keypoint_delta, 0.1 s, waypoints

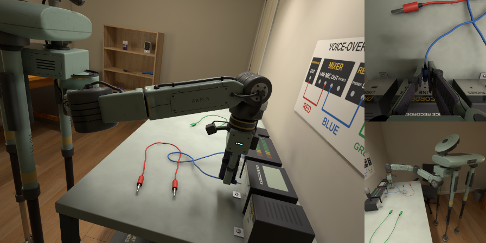R 173 325 482, 0 100 0, 21 0 98, 11. Base. Camera 381, 5 36 93, 99 -14 0

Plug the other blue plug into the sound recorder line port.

R504500499503500511498500490 B499500500
